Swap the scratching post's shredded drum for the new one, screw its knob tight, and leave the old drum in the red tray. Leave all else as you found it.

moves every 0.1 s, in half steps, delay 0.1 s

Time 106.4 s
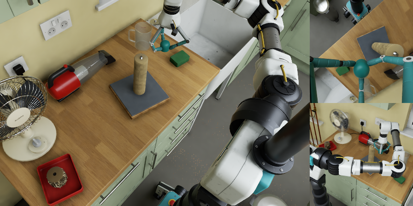C556 R523680439500600500405500532035t500477666i521512667m479512667e612628440

R397490441
R415496450500500500500e415494502
R433498460
R452500471
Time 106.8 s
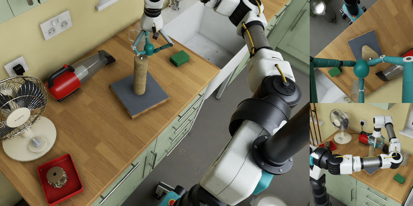C556 R508679430500600500405500532035t500477666i521512667m479512667e594628441

R466504478
R481506484
hold
hold
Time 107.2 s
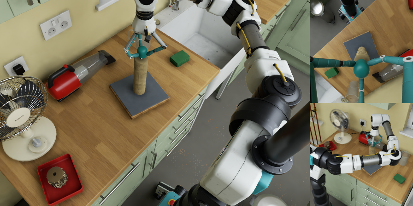C556 R502680427500600500405500532035t500477666i521512667m479512667e587627441

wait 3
R499498497
R499500497t500508497i488495495m512492493
R499502497
R500506496
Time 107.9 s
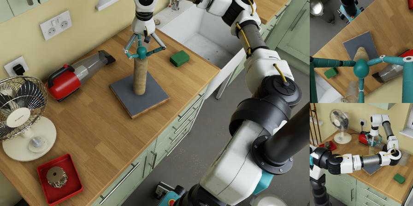C556 R502680427500600500405500532035t500477666i520512667m479512667e587627441

R500508496
R500508496
R500508496
R500508496
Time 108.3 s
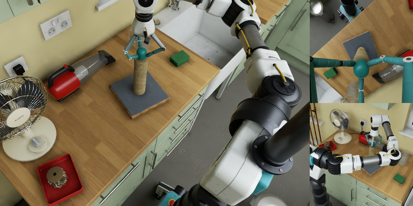C556 R502681427500600500405500532035t500477667i520512667m479512667e587628441

hold
Ri489494495m513494494
R499498497
hold
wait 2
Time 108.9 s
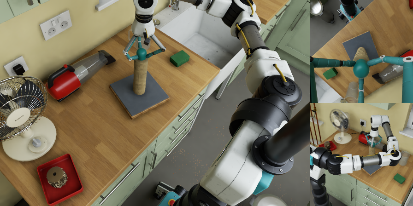C556 R502682427500600500405500532035t500477667i520512667m479512667e587628441

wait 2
R499498497500516500500t500510495i487493494m514493493
R499498497500538500500t500511495i486492493m515493492
R499498497500578500500
R499498497500614500500
R499498497500640500500m515492493
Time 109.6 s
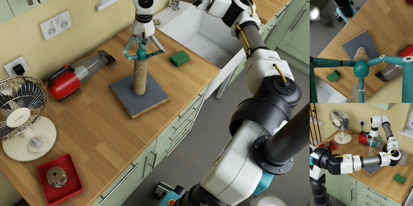C556 R502682427500600500412500547034t500477666i521511667m480512666e587628441

R499498497500654500500
R499498497500658500500
R499498497501660498500
R499498497501660498500
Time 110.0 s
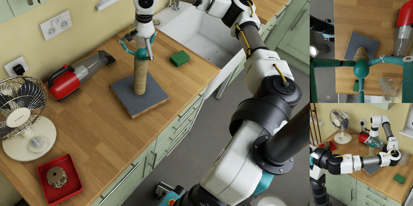C556 R502682427500600500469500595034t500477666i521511667m480512667e587629441

R501498498500662500500e506494501
R501498498502662501500
R501498498502662501500
R501500498500660500500
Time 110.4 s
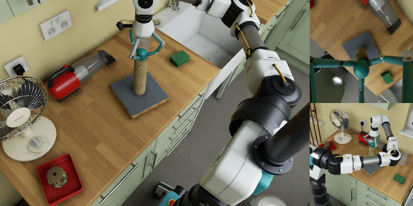C556 R501682427500600500551500586034t500477666i520511667m480512667e587629441

R501500498500660500500
R501500498500660500500
R501500498500660500500
R501500498500660500500
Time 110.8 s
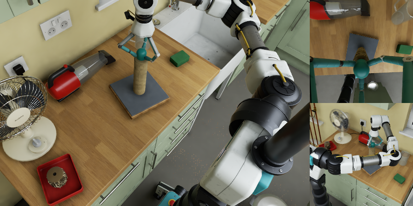C556 R501682427500600500598500519034t500477666i520511667m480512667e587629441

R502500496500662500500
R502500496500662500500t500511495i485494493m514491493e506496501
R502500496500662500500
R502500496500660500500
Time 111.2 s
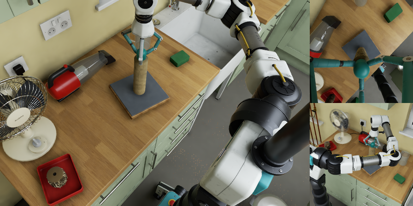C556 R502682427500600500579500438034t500477666i520512666m480512667e587629441

R502500496500660500500
R502500496500660500500
R502500496500660500500
R500500496500660500500
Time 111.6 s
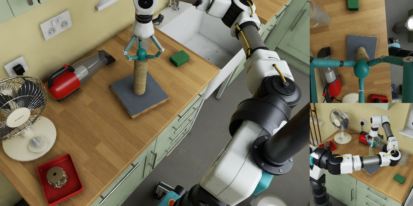C556 R502683427500600500506500400034t500477666i520512666m479512667e587629441

R500500496500662500500
R500500496500662500500
R500500496500654500500e506498501
R500500496500614500500
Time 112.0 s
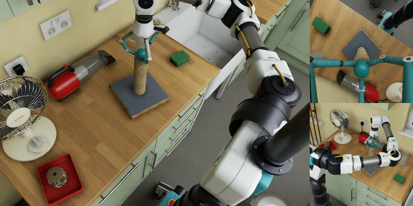C556 R502683427500600500429500430034t500477666i520512666m479512667e587630441

hold
hold
hold
hold
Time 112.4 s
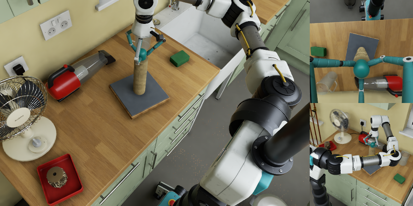C556 R502683427500600500404500472034t500477666i520512666m479512667e587629441

hold
R499500497500492500500t500508497i489494496m512493495
R499500497500476500500t500503499i496498499m504498499
R499498497500434500500t500499500i500500501m500500501
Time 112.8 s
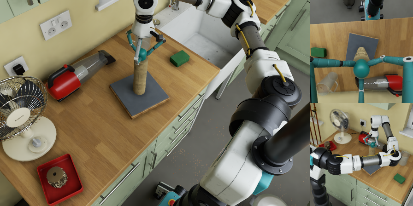C556 R502683427500600500404500472034t500477666i520512667m479512667e587629441

R499498497500390500500t500499500i501500500m499501500
R499498497500354500500t500498500i501501500m499501500
R500496496500338500500t500498499i502501499m499501499
R500494496500332500500t500496501i504502500m497502500
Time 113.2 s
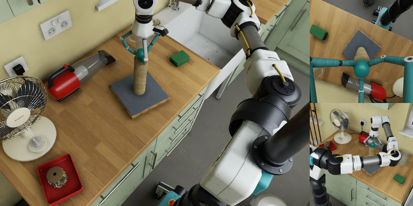C556 R502683427500600500433500426039t500474667i522514667m477513667e587629441

R500494496500332500500t500496501i504502500m497502500
R500496496500332500500
R502496496500332500500e506492501
R502496496500332500500t500499500
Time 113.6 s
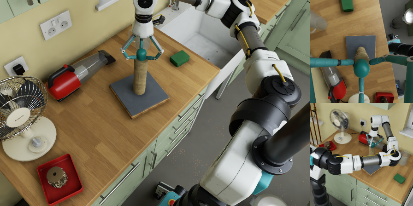C556 R502682427500600499516499401047t500470667i526516667m474515667e587629441

R501494498502330501500
R499494497500330500500
R499496497500330500500
R500496496500332500500
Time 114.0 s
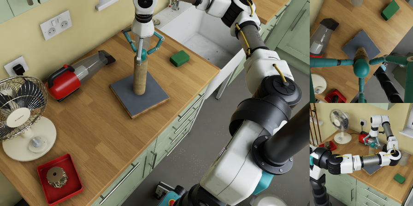C556 R502682427500600500587500451048t500470667i526516667m474515667e587628441

R502496496500332500500
R502496496500332500500
R502496496500332500500
R500498496500330500500
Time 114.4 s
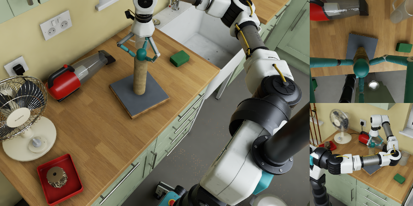C556 R502682427500600500593499537048t500470667i526516667m474515667e587629441

R500498496500330500500e506494501
R499498497500330500500
R501496498500332500500
R501498498498332499500
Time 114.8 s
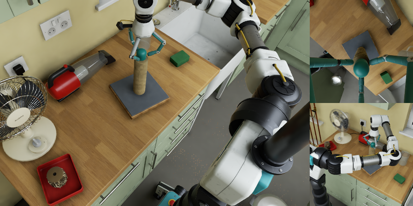C556 R502682427500600501529499596048t500470667i526516667m474515667e587628441

R502498496498332499500
R500498496498332499500
R500498496500330500500
R500498496500330500500
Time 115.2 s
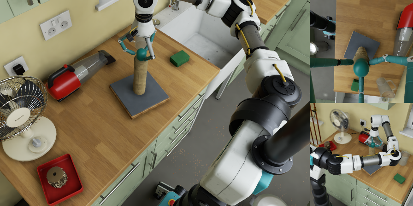C556 R502682427500600500444500583048t500470667i526516667m474515667e587628441

R500496496500338500500
R501496498500382500500
R499496497500430500500
hold
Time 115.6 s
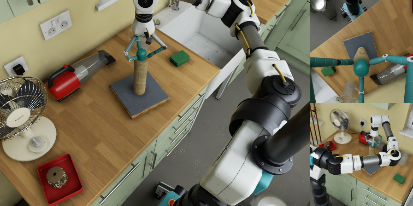C556 R502682427500600500402500519048t500470667i526516667m474515667e587629441

hold
hold
R502498496
Rt500503500i498498500m502499500
R502498496500508500500t500508500i493495500m507496500
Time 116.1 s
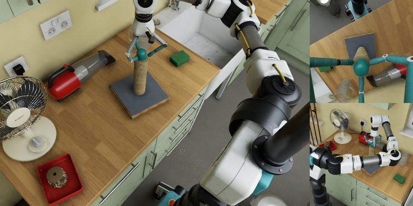C556 R502682427500600500401500511048t500470667i526516667m474515667e587629441

R500498496500524500500t500512500i490494500m510494500
R500498496500566500500t500501500i499499500m501499500e506496501
R500498496500610500500t500503497i495498497m504498497
R499500497500644500500t500508494i490495494m509494494
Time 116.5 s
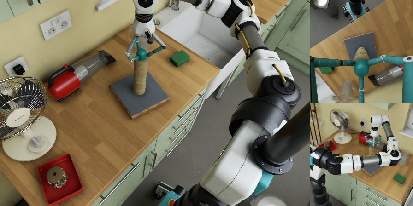C556 R502682427500600500402500522037t500476669i522512668m479512668e587629441

R499498497500660500500t500511493i486493492m513492492
R501496498500666500500i487494494m512493494
R501496498500668500500t500510495i487494494m512493494
R501496498500668500500e506496501
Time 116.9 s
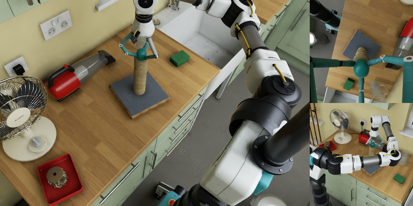C556 R502682427500600500447500585035t500476666i521511666m480512666e587629441

R501496498500670500500
R501496498500670500500
R502496496500670500500
R502496496500670500500
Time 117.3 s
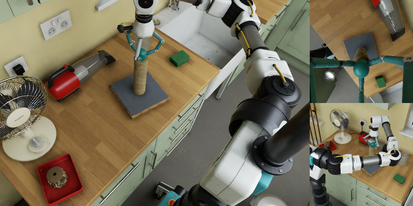C556 R502682427500600500532500595035t500476666i521511666m479512666e587628441

R502496496500670500500
R502496496500668500500
R502496496500668500500
R502496496500668500500e500496500
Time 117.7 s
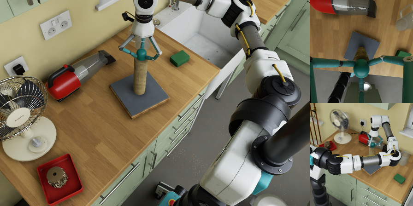C556 R502682427500600500594500534035t500476666i521511666m479512666e587629441

R502496496500670500500
R502496496500670500500
R502496496500670500500
R502496496500670500500
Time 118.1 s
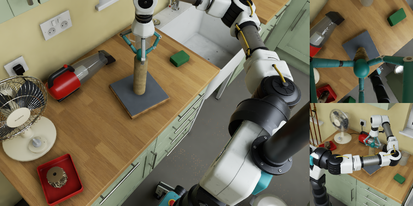C556 R502682427500600500585500448035t500477666i521511666m479512666e587629441

R500496496500670500500
R500498496500668500500
R500498496500668500500
R500498496500668500500t500509496i487495494m512492494e504500500
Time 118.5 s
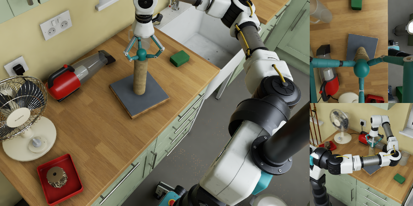C556 R502682427500600500512500401035t500477666i521512666m479512666e587629441

R500498496501670498500
R499498497501670498500
R499498497501662498500
R501498498500620500500
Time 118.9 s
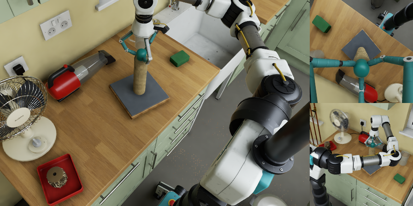C556 R502683427500600500430500428035t500477666i521512666m479512666e587629441

hold
R501496498500530500500
hold
hold
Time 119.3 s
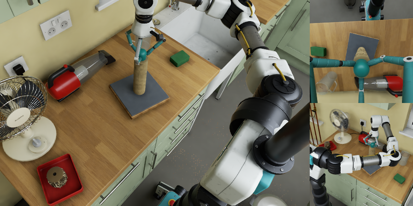C556 R502683427500600500404500472035t500477666i521512666m479512666e587630441

hold
R499496497500492500500t500507497i490496495m509494495
R499496497500476500500t500502499i496498499m503498499
R499496497500434500500t500499500i500500501m500500501
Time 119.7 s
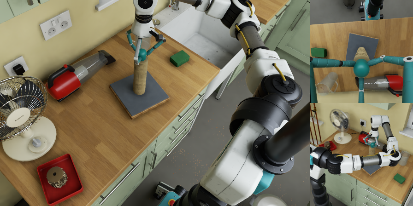C556 R502683427500600500404500472035t500476666i521512666m479512666e587630441

R499496497500390500500t500499500i501500500m499501500
R502498496500356500500t500498500i501501500m499501500e506496501
R502498496500340500500i502501499m498502499
R502496496500334500500t500497501i503501499m497502500
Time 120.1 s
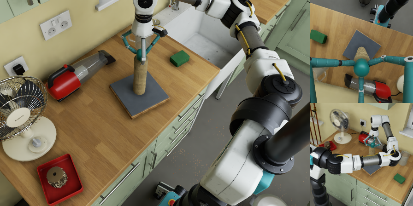C556 R502682427500600500426500433039t500474666i523513667m478512667e587630441

R502496496500332500500t500498500
R500498496500332500500t500498500i502501500
R500498496500332500500t500499500i501501501m499501501
R500498496500332500500t500499501
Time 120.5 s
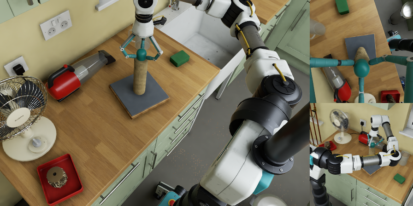C556 R502682427500600500504500400045t500471666i525515666m475514667e587629441

R500496496500332500500t500499501e506496501
R502496496500330500500m499500500
R502496496500330500500t500499500
R502498496500330500500
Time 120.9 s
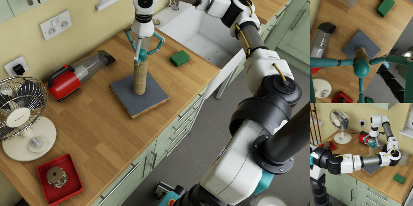C556 R502682427500600500580500441047t500470667i526515667m474515667e587629441

R500498496500332500500
R500498496499332502500
R500496496499332502500
R502496496499332502500
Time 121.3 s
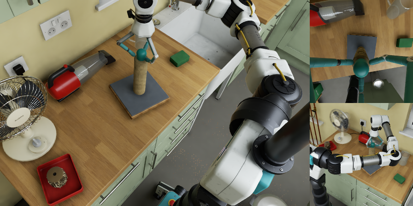C556 R502682427500600500597500526048t500470667i526515667m474515667e587629441

R502498496500332500500e506498501
R501498498500330500500
R499498497500330500500
R499496497500330500500
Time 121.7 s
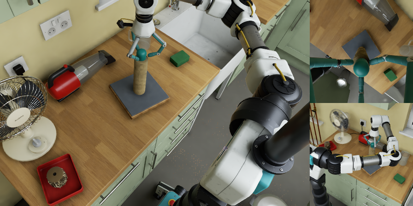C556 R502682427500600500541500591048t500470667i526515667m474515667e587629441

R500496496500332500500
R500496496500332500500
R500498496500332500500
R500498496500332500500e506498501
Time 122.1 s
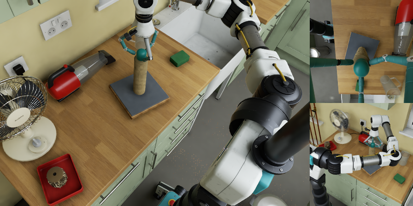C556 R502682427500600500454500589048t500470667i526515667m474515667e587629441

R501498498500340500500
R501498498500380500500
hold
hold
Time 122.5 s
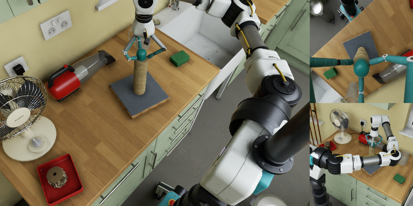C556 R502682427500600500403500525048t500470667i526515667m474515667e587629441

R500496496500490500500
hold
hold
R500498496500508500500t500503500i498499500m503499500
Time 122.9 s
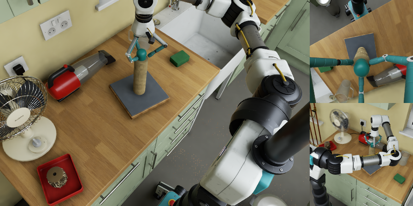C556 R502682427500600500401500512048t500470667i526515667m474515667e587629441

R500498496500524500500t500508500i493496500m507496500
R500498496500566500500t500512500i490494500m510494500
R502498496500610500500t500501500i499499500m502499500
R501498498500644500500t500504496i495497496m506497496
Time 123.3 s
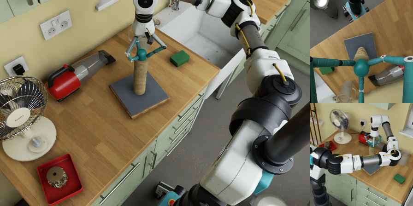C556 R502682427500600500403500523037t500476668i522512668m479513668e587629441

R501500498500660500500t500509493i489494492m511493492e506498501
R501498498500666500500t500512493i485493492m513491492
R502496496500668500500t500511495
R502496496500668500500t500510495i486494494
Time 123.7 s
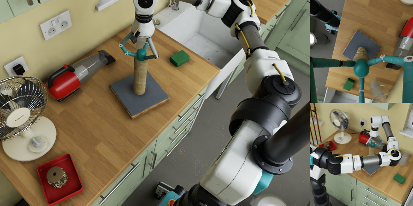C556 R502682427500600500447500585035t500476666i522511666m480513666e587629441

R502496496500668500500
R502496496500668500500
R502496496500670500500
R502498496500670500500
